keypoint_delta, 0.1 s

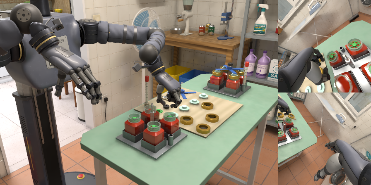R -166 270 625, 0 100 0, 96 0 -28, 96, tips 15 -12 123, 21 106 124, 4 106 125, -13 107 122, -28 104 102. L 109 446 899, 0 100 0, -81 0 59, 12, tips 17 -28 107, 17 -66 108, 7 -43 74, -10 -40 66, -21 -39 59. Base. Camera 557, 0 39 92, 100 1 0

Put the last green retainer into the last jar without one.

R500500500500500500500500500 L495511537505500505495500495t500500500i500500500m499500499r500500500l501500500 B500500500
